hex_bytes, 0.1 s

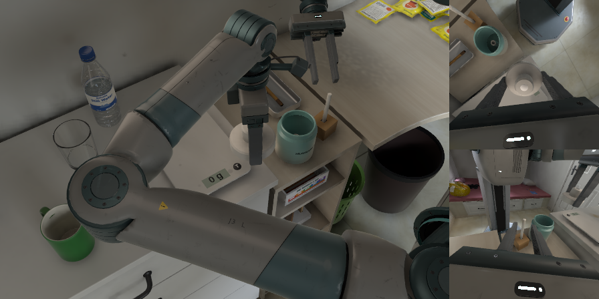R 222 771 801, 8 36 -93, -100 0 -9, 38. L 40 735 585, 4 100 -3, 7 -4 -100, 92. Base. Camera 1661, -2 79 61, 100 2 0

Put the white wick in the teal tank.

7FF7FF8007F580B809B4E8008008008008008005B3800800800
